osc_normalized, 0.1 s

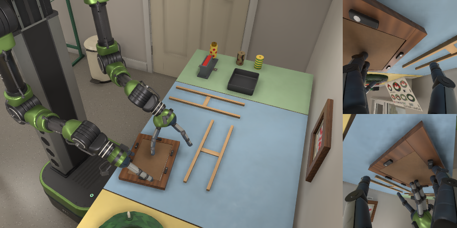R 534 -139 814, 35 49 -80, -91 37 -17, 126, tips 0 -75 146, 12 75 146, -12 74 147. L 579 7 809, 48 -35 -80, 74 66 15, 126, tips 0 75 145, 12 -74 146, -12 -74 147. Base. Camera 994 -628 1722, -39 60 -69, 84 54 0

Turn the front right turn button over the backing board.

[0.028, -0.006, -0.002, 0.000, 0.000, 0.000, -1.00, 0.000, 0.000, 0.000, 0.000, 0.000, 0.000, 0.000, 0.000, 0.000, 0.000, 0.000, 0.000, 0.000, 0.000, 0.000, -1.00, 0.000, 0.000, 0.000, 0.000, 0.000, 0.000, 0.000, 0.000, 0.000, 0.000, 0.000, 0.000]
